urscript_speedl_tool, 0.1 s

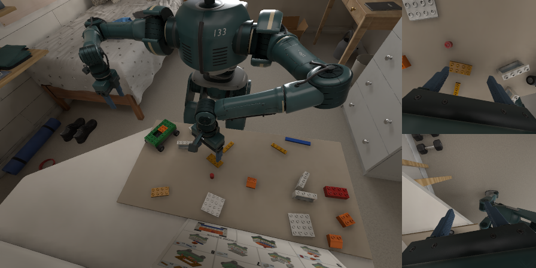R -412 522 614, 0 100 0, 18 0 98, 70. L -16 585 369, -1 100 0, -72 -1 70, 88. Base. Camera 653, -6 79 61, 100 7 0

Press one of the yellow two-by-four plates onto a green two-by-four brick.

speedl(in_tool([0.000, 0.000, 0.000, 0.00, 0.00, 0.00]), a=5) # right
rq_move(93) # right
speedl(in_tool([-0.021, -0.077, 0.037, 0.00, 0.00, 0.00]), a=5) # left
rq_move(51) # left
set_base([0.000, 0.000, 0.00])
